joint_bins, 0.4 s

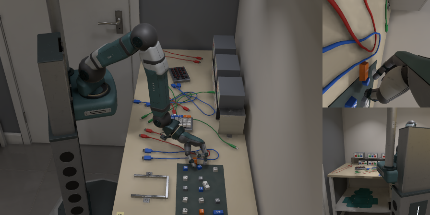R joints 44 44 130 -55 -65, 424 -383 27, 4 -79 -61, 100 4 0, 16, tips 15 25 125, 15 68 125, 6 44 74. Torso joints 665. Base. Camera -10 -1475 1184, 19 78 -60, 97 -24 0

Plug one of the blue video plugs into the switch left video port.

128 135 125 124 128 41 128 128 128 128 128 128 128 128 128 128 128 128 128
